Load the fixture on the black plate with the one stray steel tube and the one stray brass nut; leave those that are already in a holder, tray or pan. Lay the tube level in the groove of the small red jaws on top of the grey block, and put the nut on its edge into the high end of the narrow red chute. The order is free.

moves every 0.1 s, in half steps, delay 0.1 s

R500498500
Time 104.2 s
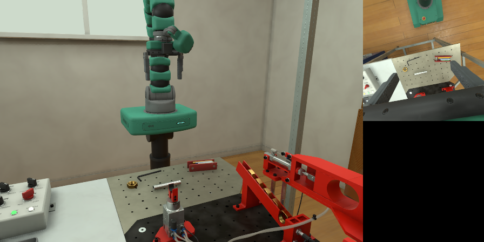C514 R482517472500600500591500540110e469428527

R501522486494500497500
R504558463481500491500
R505582449471500487500
R504586444469500486500
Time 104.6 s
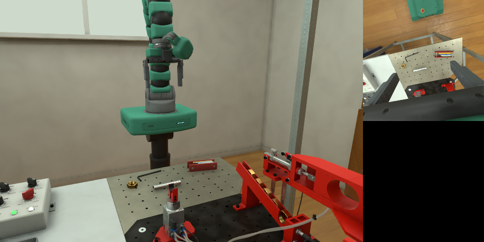C514 R483526466504600491592500540110e468430526

R505584446468498484500
R504582444465498484500
R503580447466500485500
R505578446466500485500
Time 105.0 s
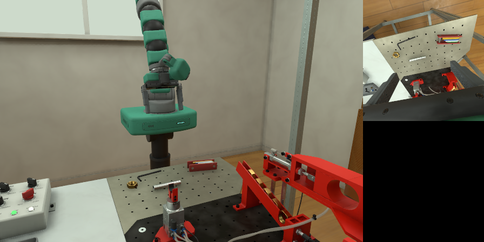C514 R483545454514594469591500541110e462441519

R505582446466500485500
R503582447468500484500
R504580444465500484500
R502578445465500484500
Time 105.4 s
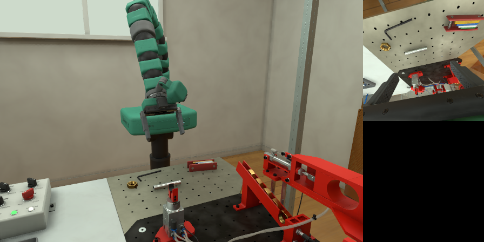C514 R484564442523582448591500541110e455456508

R505578449468500484500
R502580448468500484500
R501562458472500488500
R499534475482500492500
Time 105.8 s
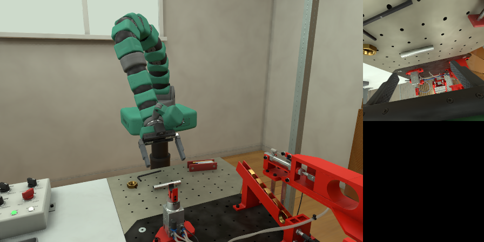C514 R485582430532566432591499542110e444481495

R500512488
R498504497495500499500
hold
hold
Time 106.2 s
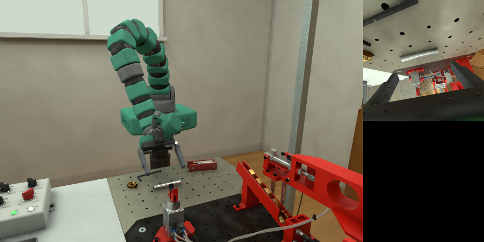C514 R485586428533561428591500542110e440491492

hold
hold
R500496500
R500494500
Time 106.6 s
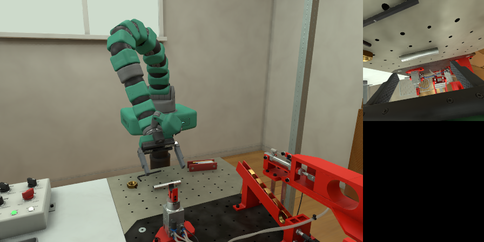C514 R485586428533561428591500542110e440491492

hold
hold
R501502497
R504520486
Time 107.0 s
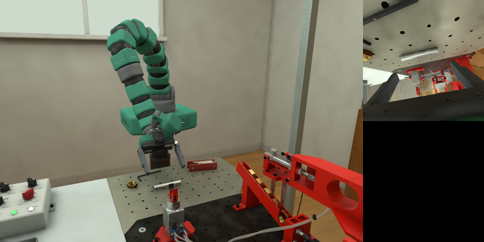C514 R485585428533561428591500542110e440491492

R506538478
R505538481
R503526489501500502500
R504520495
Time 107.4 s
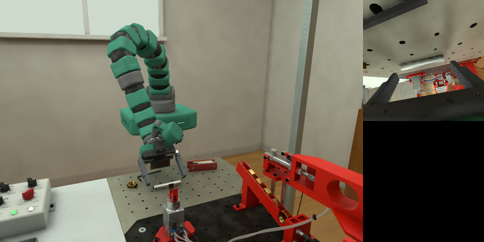C514 R486593424533561428591500542110e441497488

R502516496
R499508498
hold
R501496502500500500460
